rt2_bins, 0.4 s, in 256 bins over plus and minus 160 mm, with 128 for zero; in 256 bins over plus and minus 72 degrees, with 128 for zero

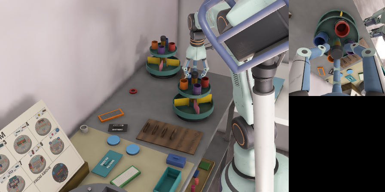R 252 -338 221, 0 0 -100, -25 97 0, 40, tips 0 -28 147, 24 14 146, -24 14 146. Base. Camera -8 947 1025, 30 -76 -58, -94 -35 -3

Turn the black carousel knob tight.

0 128 128 128 128 128 128 230 128 133 128 124 126 128 133 125 128 128 128 128
